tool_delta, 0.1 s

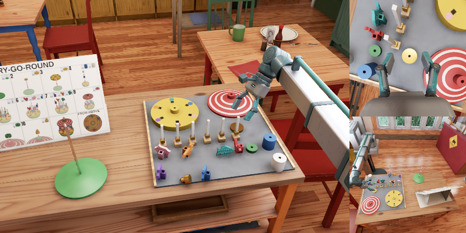R 240 706 893, -48 84 -25, -47 -1 88, 65. Base. Camera 1649, -1 63 78, 100 1 0

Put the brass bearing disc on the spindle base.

R499505508508501490500 B500500500
